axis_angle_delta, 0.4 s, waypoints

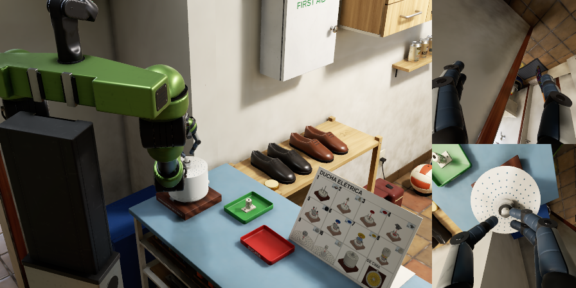R 621 -45 1101, 0 -1 -100, -62 78 0, 19, tips 0 -19 145, 12 18 147, -12 18 147. L 532 686 1112, 33 34 -88, -94 6 -33, 126, tips 0 75 145, 12 -74 147, -12 -74 147. Base. Camera -994 -765 2129, 82 30 -49, 34 -94 -2

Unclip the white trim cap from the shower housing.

right position: 0.0 0.0 -2.4; rotation: 0.68 -0.69 -0.24 0.1; gripper: 2.1; thumb: 0.0 0.0 0.0; index: 0.0 0.0 0.0; middle: 0.0 0.0 0.0
left position: 0.0 0.0 0.0; rotation: 0.99 -0.11 0.03 0.1
base: 0.0 0.0 0.0
